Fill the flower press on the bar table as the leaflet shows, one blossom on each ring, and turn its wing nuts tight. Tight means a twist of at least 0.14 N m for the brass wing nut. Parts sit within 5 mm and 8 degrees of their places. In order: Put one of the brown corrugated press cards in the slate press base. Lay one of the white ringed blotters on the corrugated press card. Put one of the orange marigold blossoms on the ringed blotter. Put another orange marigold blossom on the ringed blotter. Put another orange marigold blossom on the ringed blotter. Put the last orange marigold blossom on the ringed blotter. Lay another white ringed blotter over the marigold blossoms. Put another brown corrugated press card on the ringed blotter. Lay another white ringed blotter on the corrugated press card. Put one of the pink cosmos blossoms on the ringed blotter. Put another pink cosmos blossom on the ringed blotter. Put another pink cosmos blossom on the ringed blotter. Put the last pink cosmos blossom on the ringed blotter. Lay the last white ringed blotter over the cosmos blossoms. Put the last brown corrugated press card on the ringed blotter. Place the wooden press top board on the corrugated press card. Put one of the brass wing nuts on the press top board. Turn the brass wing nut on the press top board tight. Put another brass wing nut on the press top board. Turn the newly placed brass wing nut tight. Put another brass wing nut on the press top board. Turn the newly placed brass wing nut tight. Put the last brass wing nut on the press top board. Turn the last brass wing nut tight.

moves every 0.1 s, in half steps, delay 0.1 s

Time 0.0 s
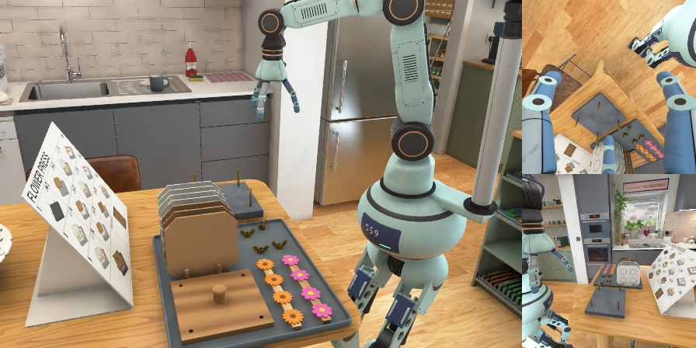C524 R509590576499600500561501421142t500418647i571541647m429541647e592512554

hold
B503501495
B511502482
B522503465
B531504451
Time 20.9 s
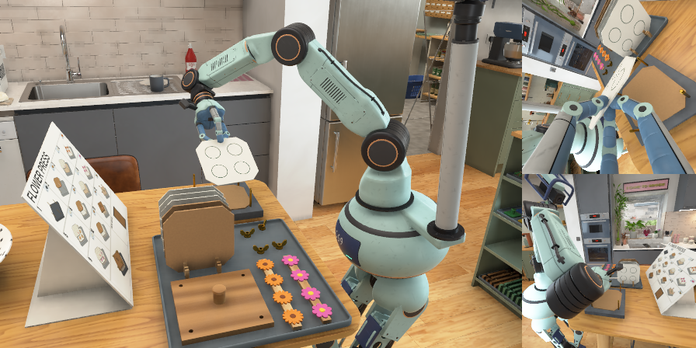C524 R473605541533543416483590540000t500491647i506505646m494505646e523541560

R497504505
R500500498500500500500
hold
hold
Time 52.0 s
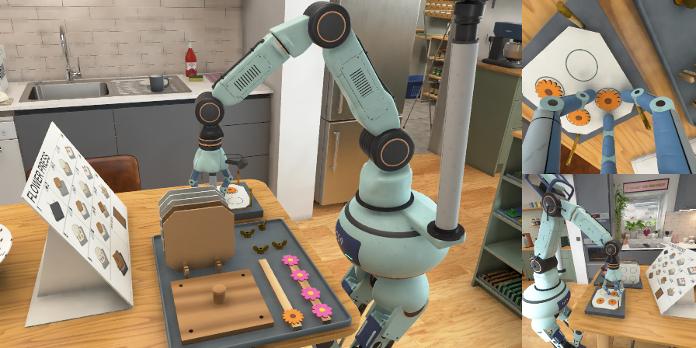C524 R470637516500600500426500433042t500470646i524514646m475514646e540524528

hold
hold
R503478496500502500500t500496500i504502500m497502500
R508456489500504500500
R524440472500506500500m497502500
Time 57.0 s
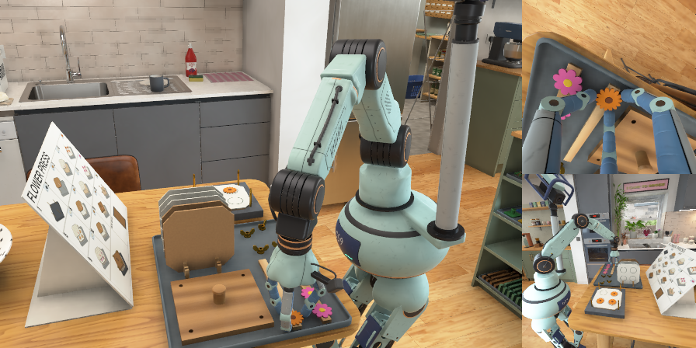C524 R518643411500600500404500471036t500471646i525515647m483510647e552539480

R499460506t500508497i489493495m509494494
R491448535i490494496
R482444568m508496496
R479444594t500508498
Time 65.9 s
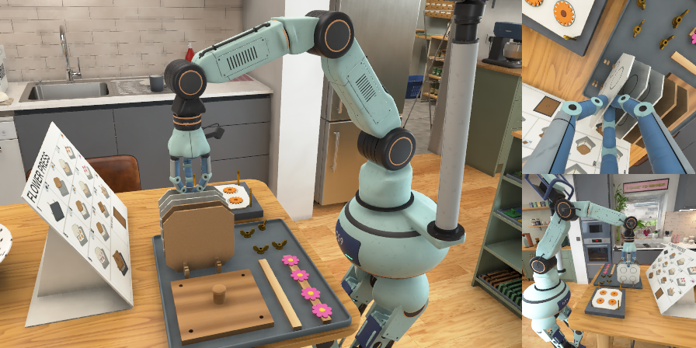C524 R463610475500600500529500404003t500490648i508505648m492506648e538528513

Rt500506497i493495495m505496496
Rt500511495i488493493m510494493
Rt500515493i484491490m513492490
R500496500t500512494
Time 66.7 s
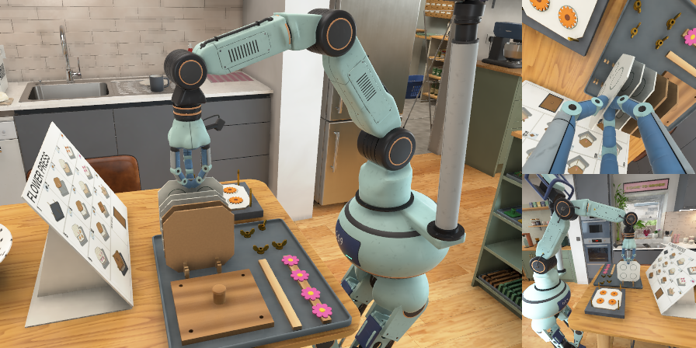C524 R465602476500600501524501403000t500491647i506504646m494504646e541526515

R574456519509558498500
R593468525511576496500
R598474530513584495500
R596478532514586491500
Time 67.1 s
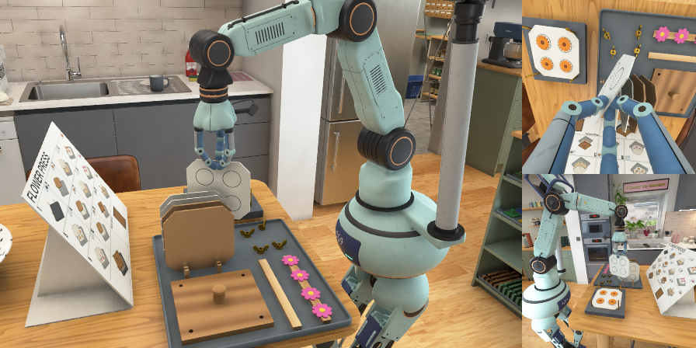C524 R483594481504600507472508404000t500491647i506504646m494504646e555517520

R581484535513584484500
R563490540513582476500
R542498545511580468500
R520508549506576460500
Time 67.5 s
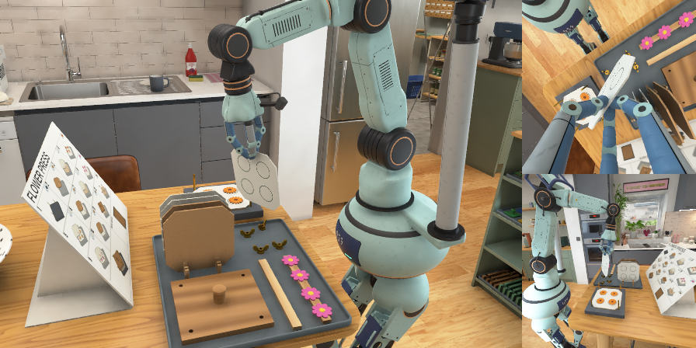C524 R499591490524597507424524439000t500491647i506504646m494504646e559515524

R501516553504574452500
R487520554501570447500
R480524555497568446500
R482526556496566448500
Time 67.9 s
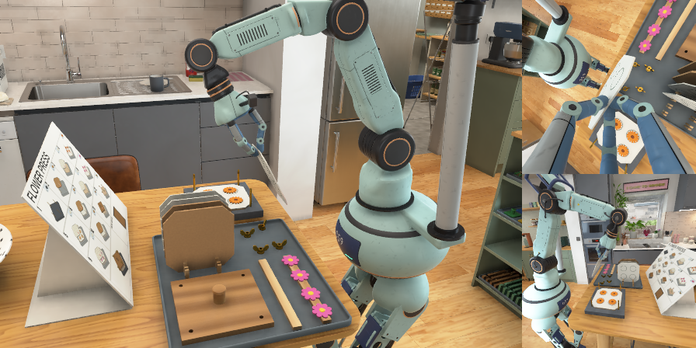C524 R498595501557581484418555484000t500491647i506504646m494504646e544521527

R484526558497568446500
R481526561497568446500
R476524567498568451500
R467526573497570454500
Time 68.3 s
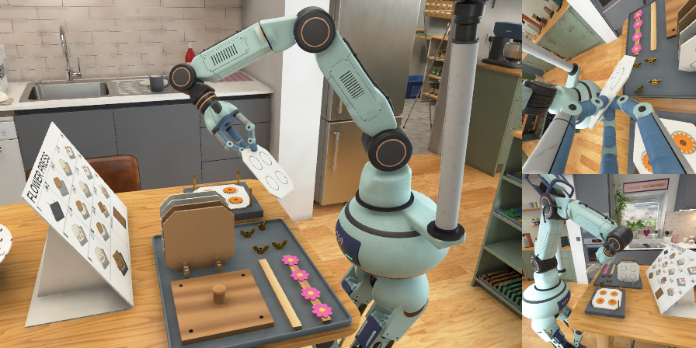C524 R495599512567557453442580516000t500491647i506504646m494504646e534527535

R450524586496570462500
R433524596497568473500
R427520595499560484500
R432514582501546494500
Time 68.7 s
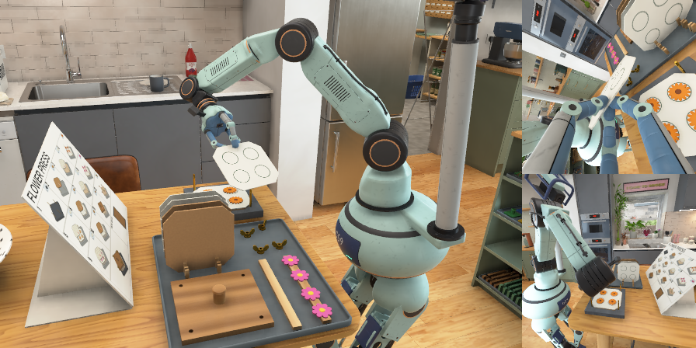C524 R482604530546540421478592534000t500491647i506504646m494504646e525536552

R444510564502532500500
R461506543502522502500
R479504520
hold
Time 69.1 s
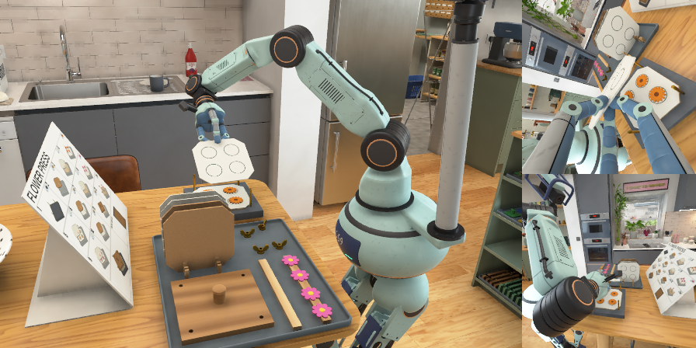C524 R471606543528540413488592538000t500491647i506504646m494504646e523542563

R500500498502500500500
hold
hold
hold
R503520496499502504500t500511495i488492492m511493493
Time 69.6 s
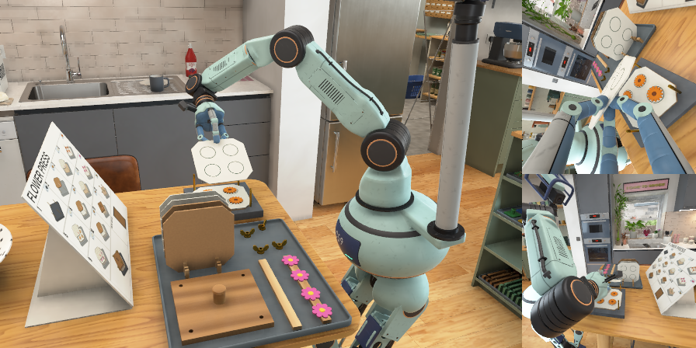C524 R471606543528541413488591539000t500491647i506504646m494504646e523542562

R504538493499504506500t500510495i488492493m510493493
R503546495i489493493
R500546498500500502500
R500548500t500509495m509494494
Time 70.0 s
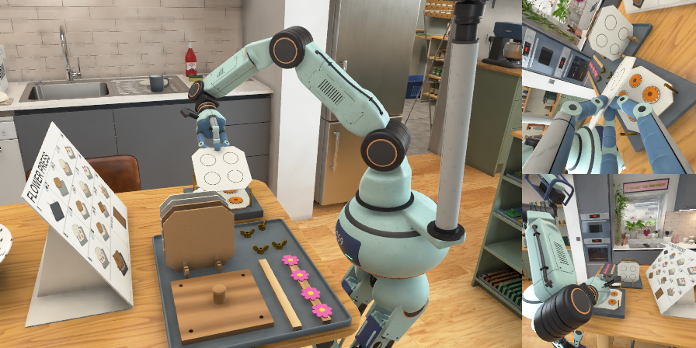C524 R471613542525541412486591539000t500491647i506504646m494504646e522543563

R500548500i490493493
R500546500i490493494
R497542504t500509496
R499542506
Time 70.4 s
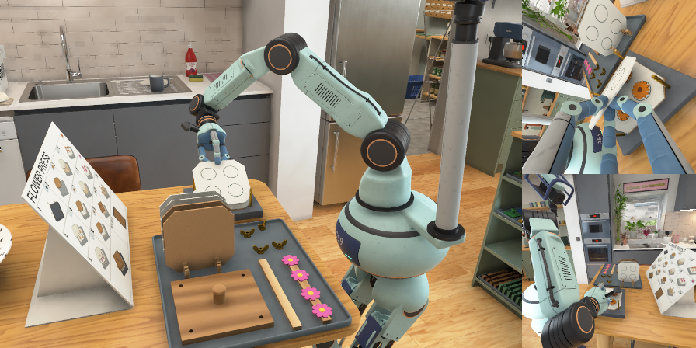C524 R471623542525541412486591538000t500490647i505504646m494504646e519547564

R499538506
R497538505
R496536507
R499534506
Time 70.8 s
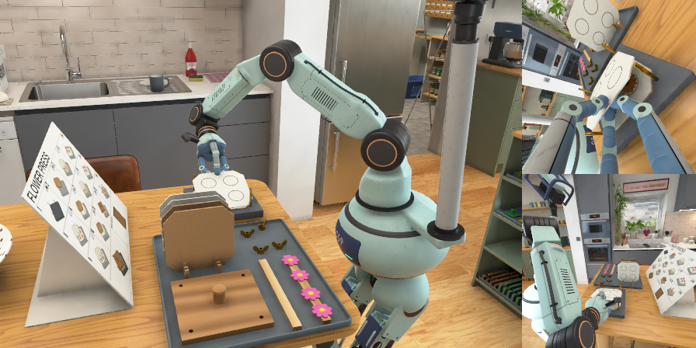C524 R471632543525541412486591538000t500491647i506505647m494505646e516553566

R499530506t500506497i493494495m507495496
R499520504t500502499i497498499m502498499
R500508502t500499500i501500500m499500500
Rt500497500i503502500m497502500
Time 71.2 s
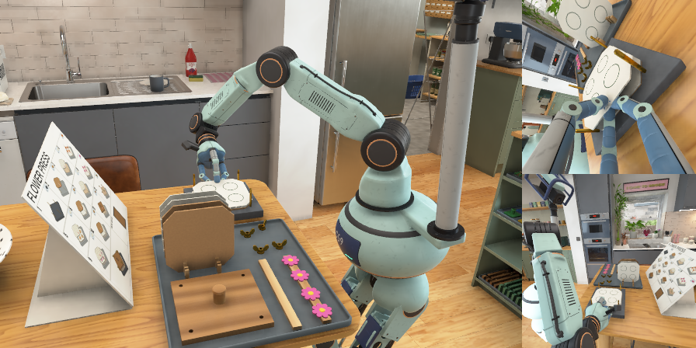C524 R470637544525540412486591538001t500490647i506505647m493504647e514557568

Rt500496500i505503500m495504500
R497504505t500495499i508505500m493506500
R495504513t500495499i509506500m492507501
R494502519t500497499i509507501m492507502
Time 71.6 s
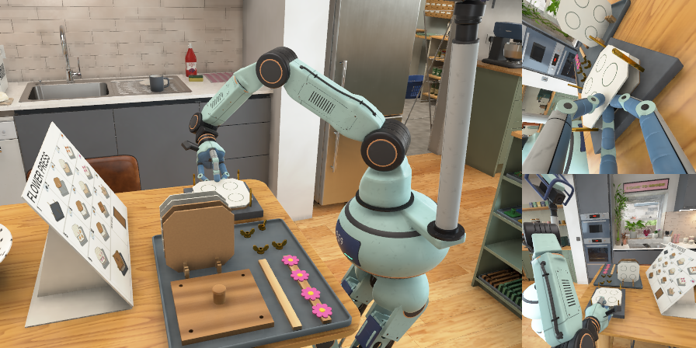C524 R470638546525541412486591538010t500483647i511504645m490504645e513558569

R493502525t500500499i507507501m492508502
R493498523t500502500i506507502m494508502
R494490517i501501501m498503501
R496482511i497498500m501500500
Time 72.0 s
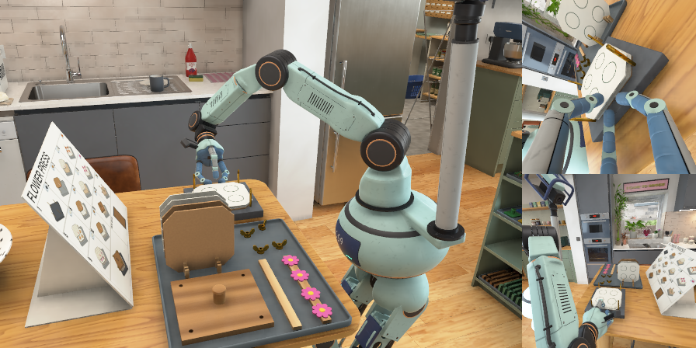C524 R469637550525541412486591538023t500483646i518511647m483511647e513559571

R497478505i496497500m503497500
R500486502m503497500
hold
hold
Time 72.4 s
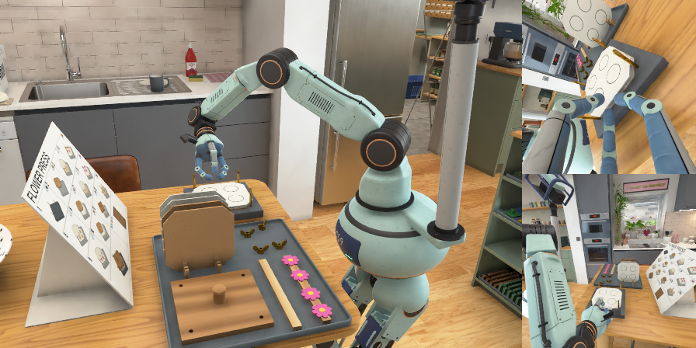C524 R468634551525541412486591538017t500484647i514508647m486509647e514558571

hold
R500482500505500503500t500496500i503502500m497502500
R500462498515500505500
R501452494535500509500
R502446490552500515500
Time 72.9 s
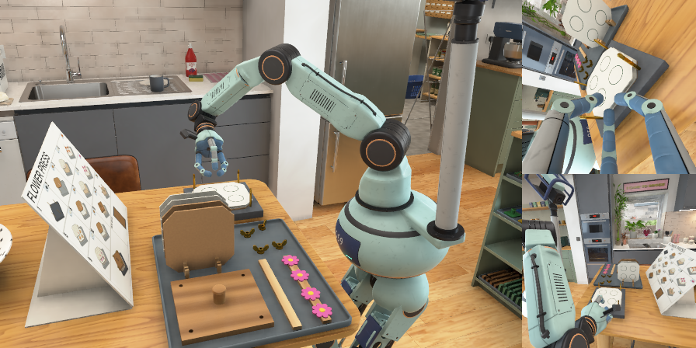C524 R468629551524549416483587546022t500481647i516510647m484510647e519549567

R505428487568500518500i501500500
R505414485581502521500
R504402480591502525500
R503404474589500524500
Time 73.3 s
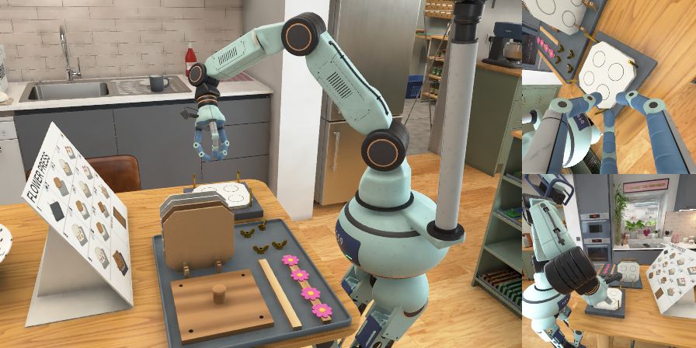C524 R468616550515584447475555580024t500480647i517510647m483510647e533529552

R501422445571500521500
R502450411546500514500
R503476388524500505500
R501492376
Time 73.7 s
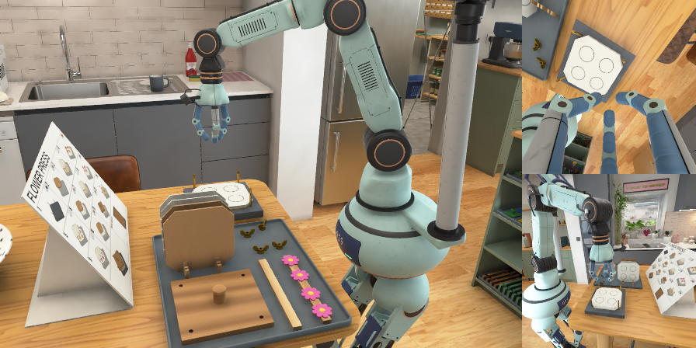C524 R469600539500600497471503596024t500480647i517510647m483510647e553516536

R502502374
R504502370
R504502370
R504500370498500500500
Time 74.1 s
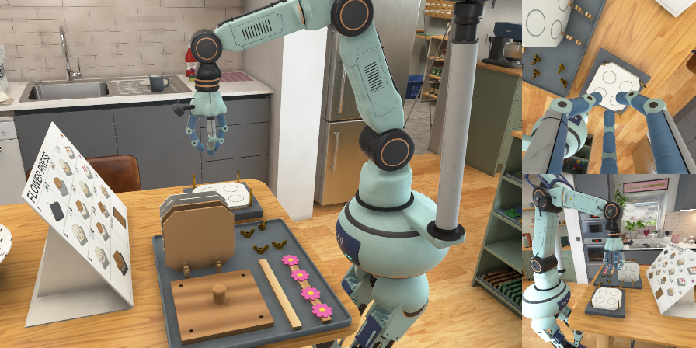C524 R469599508500600501471499596024t500480647i517510647m483510647e551518526

R502502372
R502502372
R504502374
R504502372
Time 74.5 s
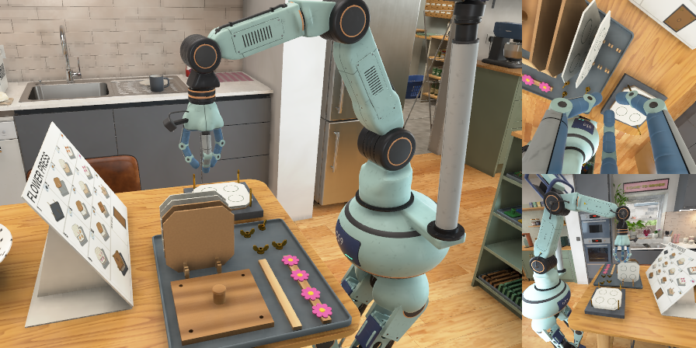C524 R470599479500600501472499596024t500480647i517510647m483510647e545523516

R502502382
R503502398
R502502423
R501500447
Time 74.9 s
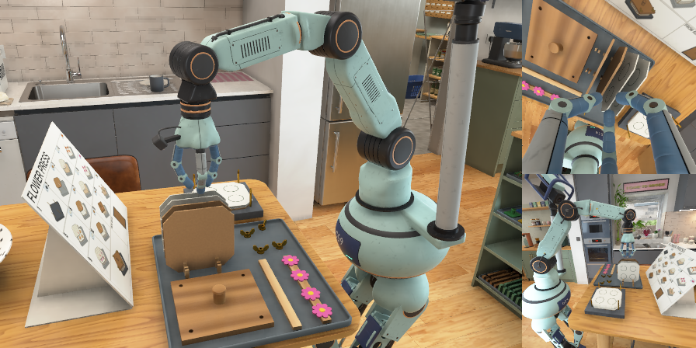C524 R470599455500600500472500596024t500480647i517510647m483510647e540530505

R500500471
R500500490500500500500
hold
R500500502
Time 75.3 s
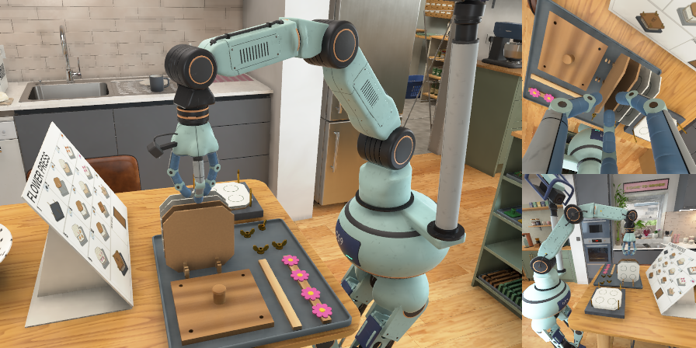C524 R470599449500600500472500596024t500480647i517510647m483510647e539532502

hold
hold
R501518504
R503534507500498500500
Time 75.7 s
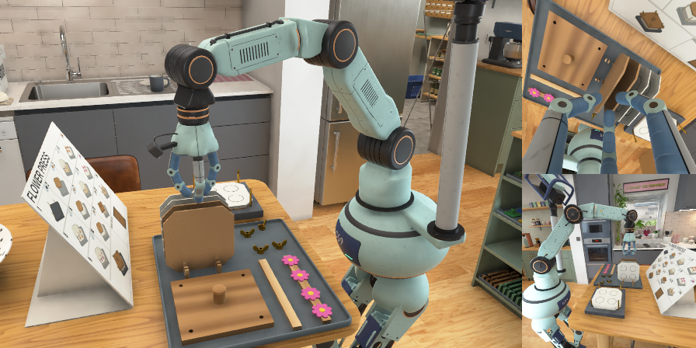C524 R470599450500600500472500596024t500480647i517510647m483510647e539532503

R501536506
R501534504t500505500i495497500m505497500
R500532500
R500528500t500505500
